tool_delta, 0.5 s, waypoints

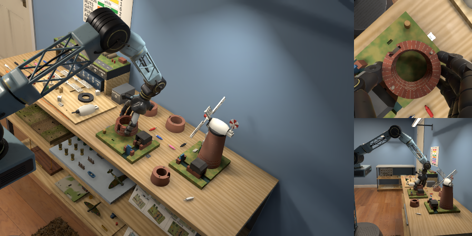R -67 1020 1306, -37 93 -3, -11 -2 99, 105, tips 0 -68 176, 30 54 178, 0 61 178, -30 56 178. Base. Camera 1106, 11 58 80, 98 -18 0

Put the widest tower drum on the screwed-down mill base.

R498499504500500500485t500523500i500491500m500484500r500486500 B500500500
